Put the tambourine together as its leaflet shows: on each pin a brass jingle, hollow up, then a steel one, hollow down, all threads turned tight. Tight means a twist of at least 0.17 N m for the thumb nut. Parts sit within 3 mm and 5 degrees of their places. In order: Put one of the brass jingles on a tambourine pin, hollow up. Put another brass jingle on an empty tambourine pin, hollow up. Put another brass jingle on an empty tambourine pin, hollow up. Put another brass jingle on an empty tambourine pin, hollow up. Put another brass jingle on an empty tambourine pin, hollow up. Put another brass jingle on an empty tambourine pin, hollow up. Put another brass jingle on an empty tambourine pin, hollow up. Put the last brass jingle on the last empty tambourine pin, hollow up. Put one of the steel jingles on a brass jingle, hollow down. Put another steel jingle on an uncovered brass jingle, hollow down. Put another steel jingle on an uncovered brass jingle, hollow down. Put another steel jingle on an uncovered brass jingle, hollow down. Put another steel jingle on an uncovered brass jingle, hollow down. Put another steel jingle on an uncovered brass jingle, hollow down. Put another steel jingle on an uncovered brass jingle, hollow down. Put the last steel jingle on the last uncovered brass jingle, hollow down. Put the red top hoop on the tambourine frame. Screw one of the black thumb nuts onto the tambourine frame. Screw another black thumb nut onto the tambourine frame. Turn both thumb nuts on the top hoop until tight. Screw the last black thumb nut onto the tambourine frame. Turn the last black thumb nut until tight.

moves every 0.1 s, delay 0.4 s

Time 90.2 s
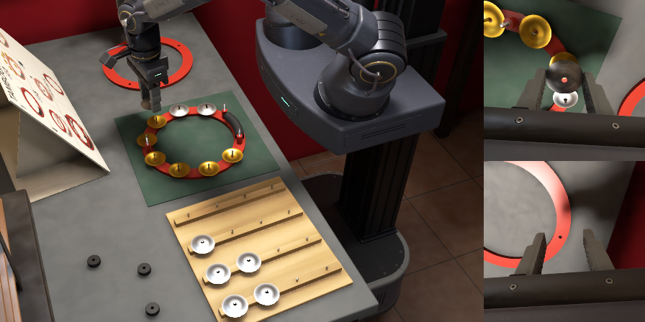C545 R421718607500600500444500583044e479606616 L446724520499600499447500585044e499619485

L503521500
L502516500501500500513
L501508500
L501502499500500500500
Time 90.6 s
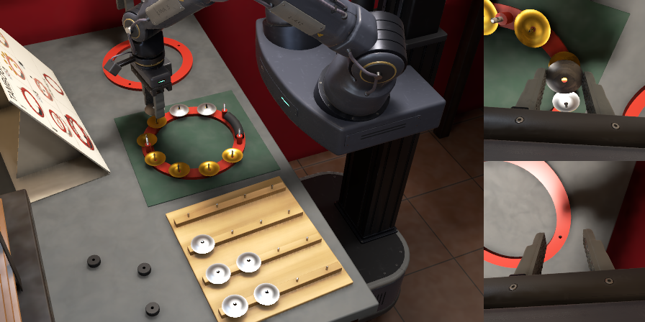C545 R421718607500600500444500583044e479606616 L448731521499600499447500585044e497622487

hold
hold
hold
L501497500e500502496
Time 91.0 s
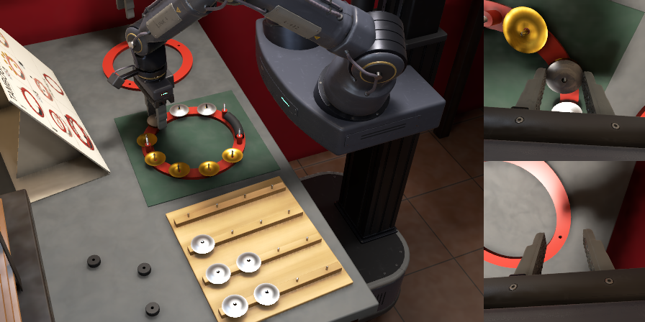C545 R421718607500600500444500583044e479606616 L448738522500600500447500585044e494625487

L501488500
L501477497
L505469489500501500500
L509468478
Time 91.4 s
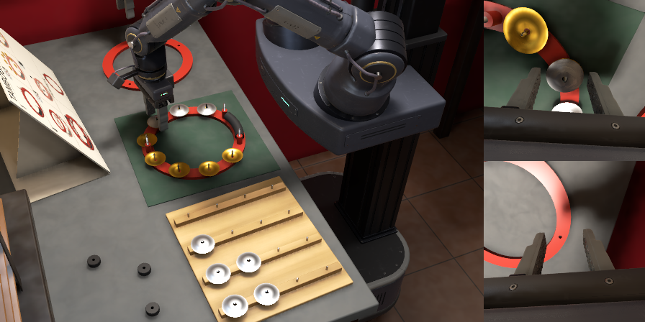C545 R421718607500600500444500583044e479606616 L448738521500600500447500585057e494625488

L513478464500502500500
L516490454
L519498449500502500500
L519500448500502500500
